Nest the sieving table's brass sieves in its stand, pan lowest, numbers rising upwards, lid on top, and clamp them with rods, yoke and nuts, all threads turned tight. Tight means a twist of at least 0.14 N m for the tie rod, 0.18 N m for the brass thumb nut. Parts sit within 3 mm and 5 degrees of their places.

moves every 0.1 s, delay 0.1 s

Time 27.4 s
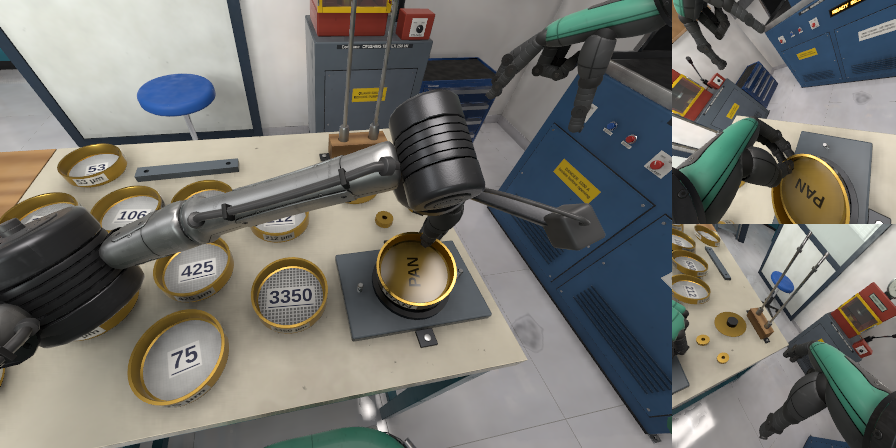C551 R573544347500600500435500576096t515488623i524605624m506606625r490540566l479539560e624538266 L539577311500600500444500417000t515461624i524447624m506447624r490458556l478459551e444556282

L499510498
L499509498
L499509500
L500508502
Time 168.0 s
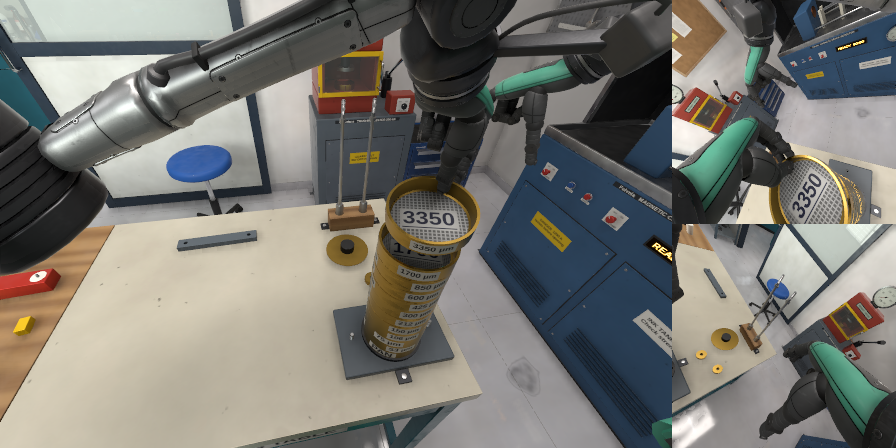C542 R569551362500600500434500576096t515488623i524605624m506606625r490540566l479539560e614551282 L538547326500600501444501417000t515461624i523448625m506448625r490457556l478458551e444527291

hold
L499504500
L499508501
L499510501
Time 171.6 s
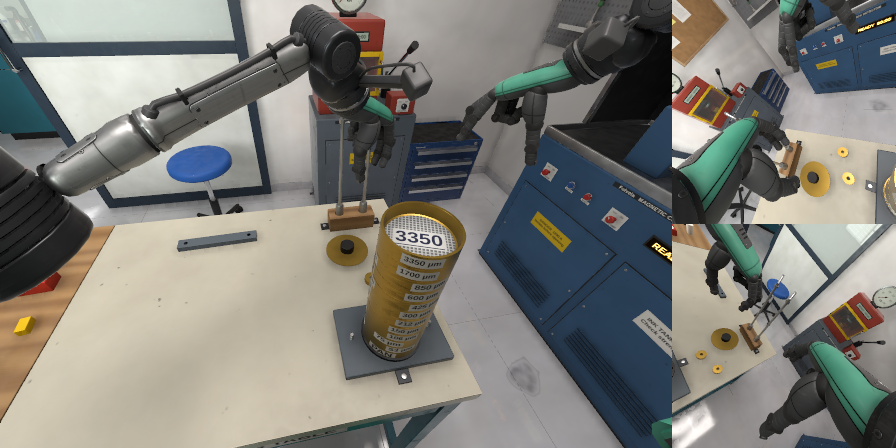C542 R569551362500600500434500576096t515488623i524605624m506606625r490540566l479539560e614551282 L517565359500600500443500418048t515485624i524422625m507422625r490460565l479461559e437537290

L493552512e498524497
L493553511e500523496
L493552512e502523496
L493550512e505521496
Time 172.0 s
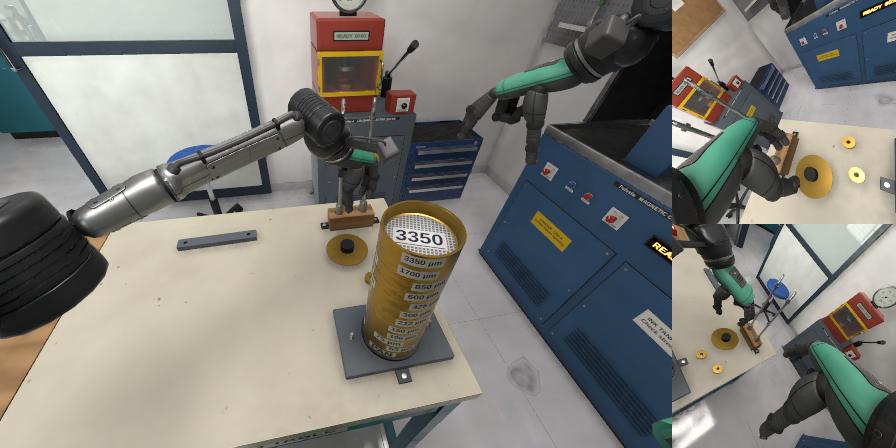C542 R569551361500600500434500576096t515488623i524605624m506606625r490540566l479539560e614551282 L513590365500600500444500417048t515485624i524422625m507422625r490460566l478461559e436549288

L494545509e506519496
L496536507e506514496
L498525503
L499515501
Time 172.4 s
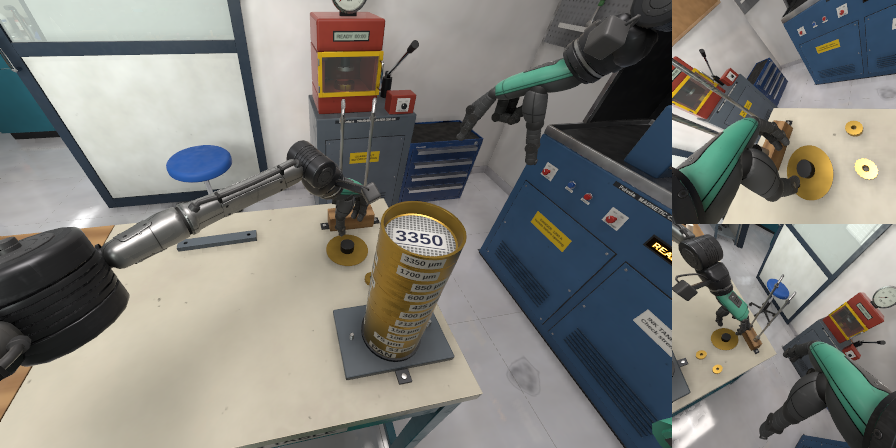C542 R569551362500600500434500576096t515488623i524605624m506606625r490540566l479539560e614551282 L511607368500600500443500418048t515485624i524422625m507422625r490460566l478461559e439555287

L500507500
hold
hold
hold
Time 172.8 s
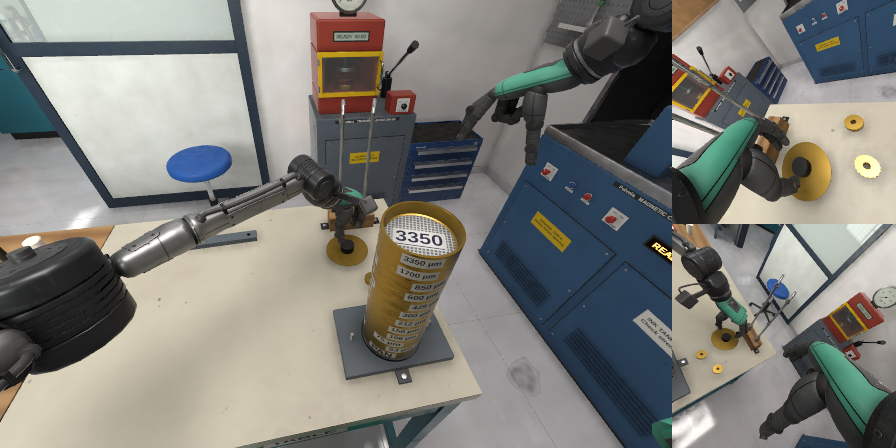C542 R569551362500600500434500576096t515488623i524605624m506606625r490540566l479539560e614551282 L511611369500600501443500417048t515485624i524422625m507422625r490460566l478461559e439556287

hold
L499502501
L499507501
L499515501
L499520502
L500522502
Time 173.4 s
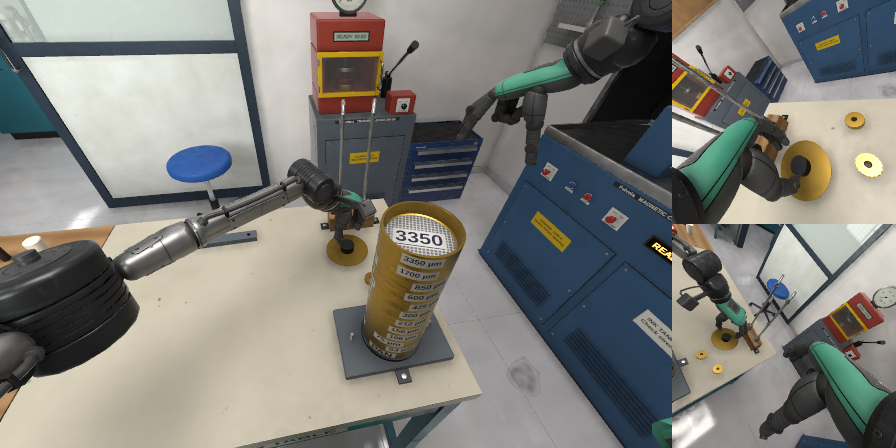C542 R569551362500600500434500576096t515488623i524605624m506606625r490540566l479539560e614551282 L511615369500600500443500418048t515485624i524422625m507422625r490460566l478461559e441559286

L500519501t500498500i500502500m500502500
L500515500t500495500r500500499
L500510500t500499500r499500500
Lr500500501
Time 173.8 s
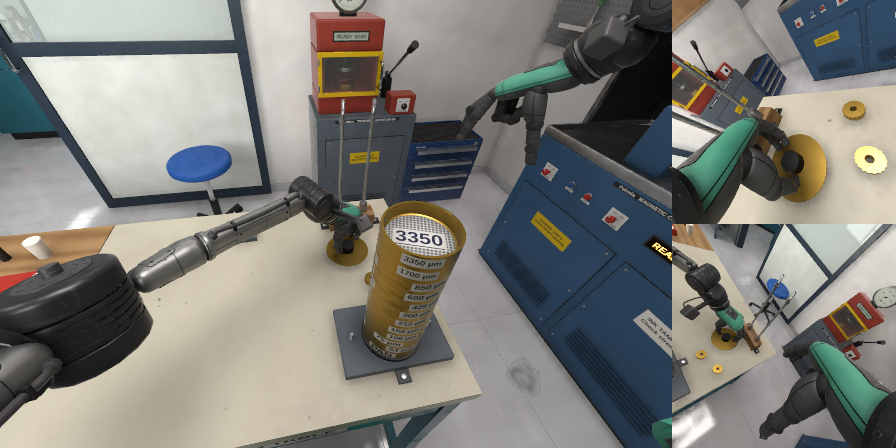C542 R569551362500600500434500576096t515488623i524605624m506606625r490540566l479539560e614551282 L510622370500600500443500418045t515483624i524423625m507423625r490460566l478461559e443561286

Lt500501500r500500501
hold
L499500500t500495500i500505500m500505500
hold
Li500505500m500505500
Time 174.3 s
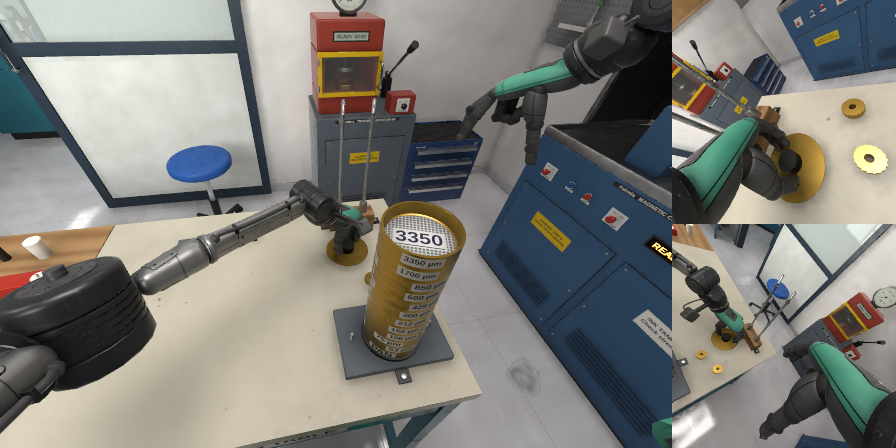C542 R569551362500600500434500576096t515488623i524605624m506606625r490540566l479539560e614551282 L510624370500600501443500418039t515480624i524426625m507426625r490460567l478461559e443562285

Lt500501500i500505500m500505500
Li500505500m500505500
Li500505500m500505500
Li501500500m500505500
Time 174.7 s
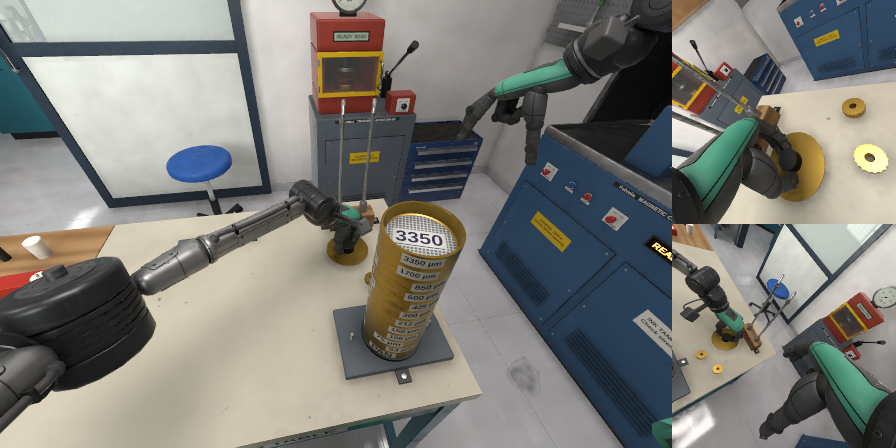C542 R569551362500600500434500576096t515488623i524605624m506606625r490540566l479539560e614551282 L510624370500600501443500418033t515480624i524432625m506432625r490460567l478461559e443562285

Li500499500m500505500
Lm500505500
Lm500505500
Lt500493499i500503499m500502499r500500499
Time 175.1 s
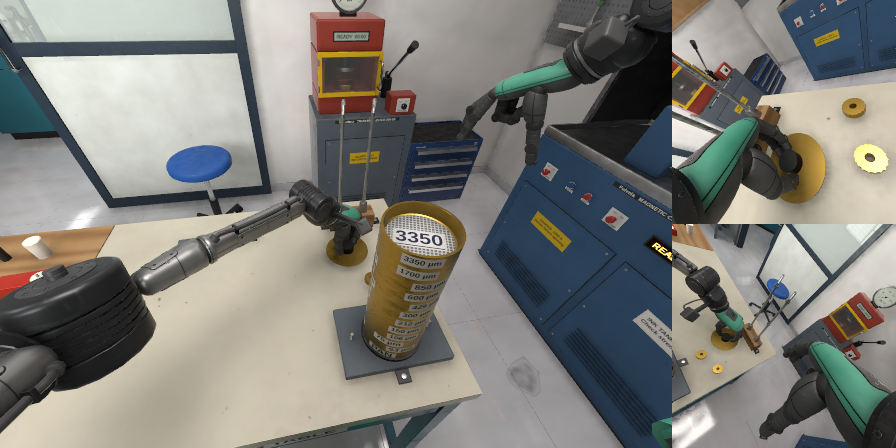C542 R569551362500600500434500576096t515488623i524605624m506606625r490540566l479539560e614551282 L510624370500600501443500418031t515481624i524432625m507437625r490460567l478461559e443562285

Lt501488498i500505499m500502498r500500497l501500497
hold
Lt500490498i499505499m499505498r500500497
Lt500489498i499507499m499506498r500500497l501499498
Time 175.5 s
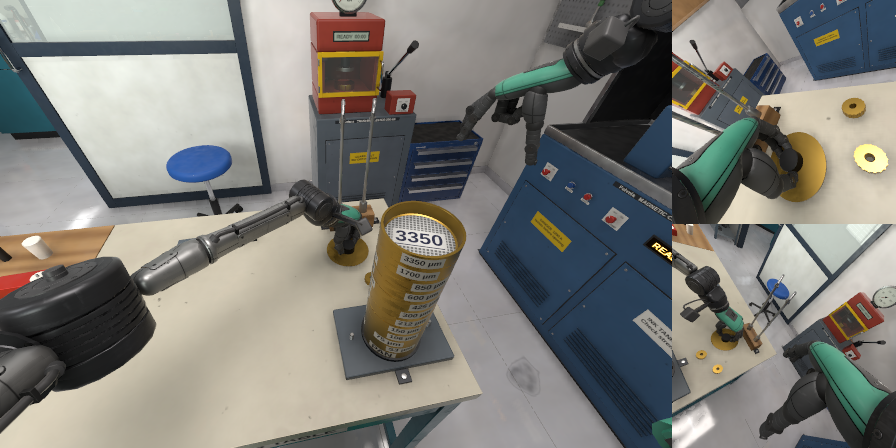C542 R569551362500600500434500576096t515488623i524605624m506606625r490540566l479539560e614551282 L510624370500600501443500418027t515477624i524434625m507438625r490460564l479461557e443562285

Lt501487497i499508498m500507497r500500497l501499498
Lm500506498r500500497l500500498
L500497499t501486497m500506498r500500497l500500498
L500492499l500500498
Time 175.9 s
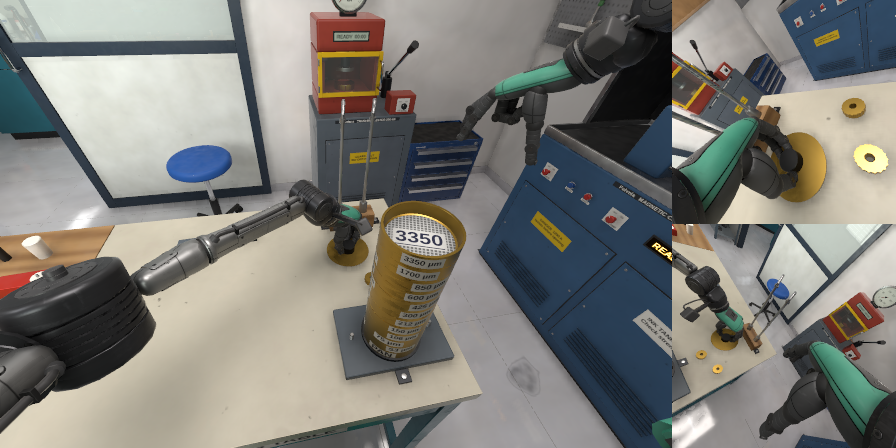C542 R569551362500600500434500576096t515488623i524605624m506606625r490540566l479539560e614551282 L510624370500600501443500418026t515477624i524435625m506439625r490460561l479460555e443562285

L500481500r500499497l500499498
L501470499
L501458497t501485497i498508498l500499499e488482505
L502450493t502483496i498509497m500507497r500499499l500499499e486478506
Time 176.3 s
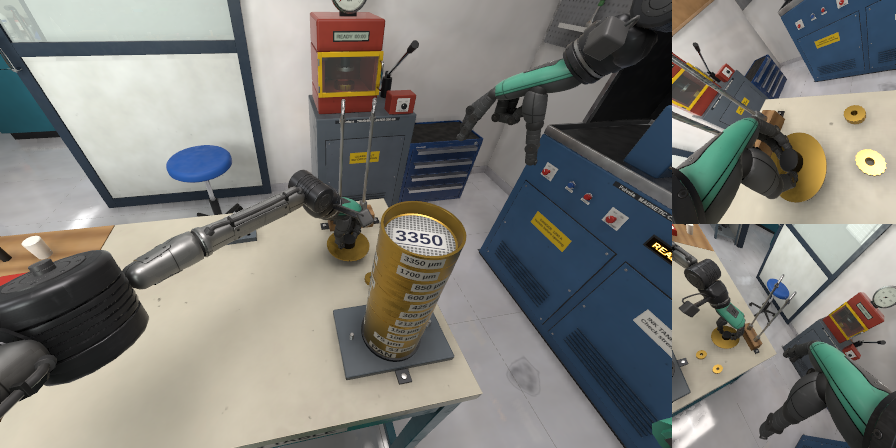C542 R569551361500600500434500576096t515488623i524605624m506606625r490540566l479539560e614551282 L511615369500600501444501417025t515477624i524435625m506439625r490459557l479459552e440557287

L503445489t502481495i498510497m500508496e486478505
L505444487t502480495i499511497m499509496r500499499e489478504
L505444486r499499499e492477503
L505443486e495476503
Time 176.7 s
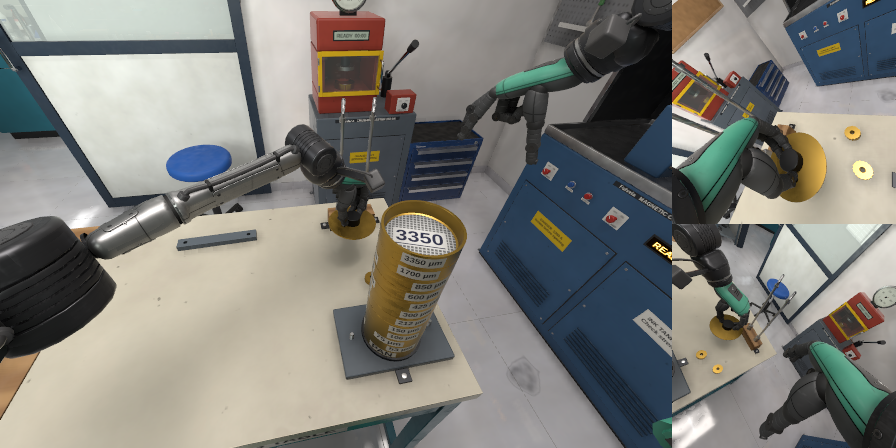C542 R569551361500600500434500576096t515488623i524605624m506606625r490540566l479539560e614551282 L512594366500600501444501417025t515477624i524435625m506440625r490458557l478458551e435550288

L505443486e497475503
L505444486e499475503
L505445485m500507497r500499500e501475502
L506446483e502474501
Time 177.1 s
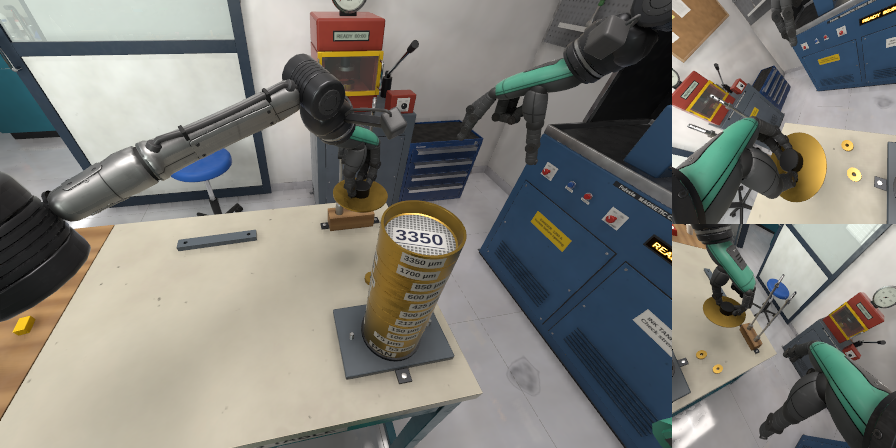C542 R569551361500600500434500576096t515488623i524605624m506606625r490540566l479539560e614551282 L514571360500600501444501417024t515477624i524435625m505440624r490458556l478458551e434540289

L509449477
L512455468
L515465459
L517478453
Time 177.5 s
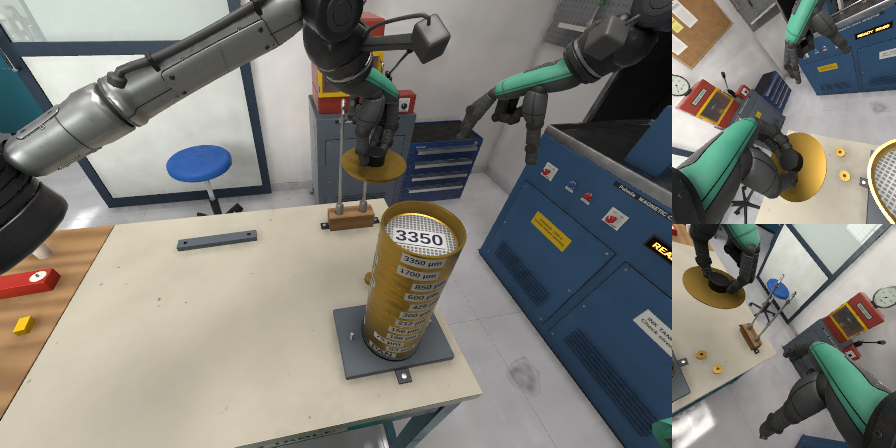C542 R569551361500600500434500576096t515488623i524605624m506606625r490540566l479539560e614551282 L518550350500600501444501417025t515477624i524435625m505440624r490457556l478458551e434530290

L519489449499501500500
L520495447e502494500
L519499451e504494500
L516502458e507497501
